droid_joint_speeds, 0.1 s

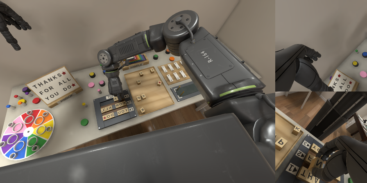R joints 92 4 -119 79 134 -78 -120, 387 20 86, -1 -1 -100, -100 -1 1, 22, tips 13 22 104, 20 56 105, 5 57 105, -8 34 48, -18 34 43. L joints 149 62 -126 117 91 -71 52, 482 261 393, 0 0 -100, -100 0 0, 81, tips 13 10 103, 18 -89 104, 3 -90 105, -11 -90 102, -24 -88 86. Torso joints 739. Base. Head -13 61. Camera 118 -12 590, 47 -11 -88, -22 -98 0

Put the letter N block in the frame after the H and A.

[-0.04, -0.63, -0.34, -0.74, 0.38, -0.10, -0.46, 0.91, 0.000, 0.000, 0.000, 0.000, 0.000, 0.000, 0.000, 0.000, 0.000, 0.000, 0.000, 0.000, 0.000, 0.000, 0.000, 0.01, -0.02, 0.01, -0.02, 0.02, -0.02, 0.00, 0.00, 0.000, 0.000, 0.000, 0.000, 0.000, 0.000, 0.000, 0.000, 0.000, 0.000, 0.000, 0.000, 0.000, 0.000, 0.000, -0.009, 0.000, 0.000, 0.00, 0.00, 0.00]
